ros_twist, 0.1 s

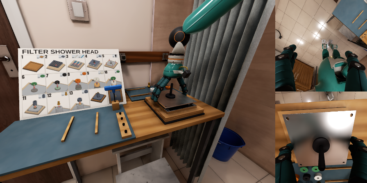R 302 -483 64, 1 1 -100, 54 84 2, 126, tips 0 -82 141, 12 81 142, -12 81 142. L 342 184 389, 0 0 -100, 0 -100 0, 126, tips 0 75 145, 12 -74 147, -12 -74 147. Base. Head -52 22. Camera 165 -73 251, 58 -73 -37, -78 -62 0

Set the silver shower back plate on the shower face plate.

right_twist: {linear: {x: -0.005, y: -0.039, z: -0.034}, angular: {x: 0.00, y: 0.00, z: 0.00}}
right_gripper: {position: 0.126}
right_thumb: {thumb_x: 0.000, thumb_y: 0.000, thumb_z: 0.000}
right_index: {index_x: 0.000, index_y: 0.000, index_z: 0.000}
right_middle: {middle_x: 0.000, middle_y: 0.000, middle_z: 0.000}
left_twist: {linear: {x: 0.000, y: 0.000, z: 0.000}, angular: {x: 0.00, y: 0.00, z: 0.00}}
left_gripper: {position: 0.126}
left_thumb: {thumb_x: 0.000, thumb_y: 0.000, thumb_z: 0.000}
left_index: {index_x: 0.000, index_y: 0.000, index_z: 0.000}
left_middle: {middle_x: 0.000, middle_y: 0.000, middle_z: 0.000}
cmd_vel: {linear: {x: 0.000, y: 0.000}, angular: {z: 0.00}}
head: {pan: 0.00, tilt: 0.00}
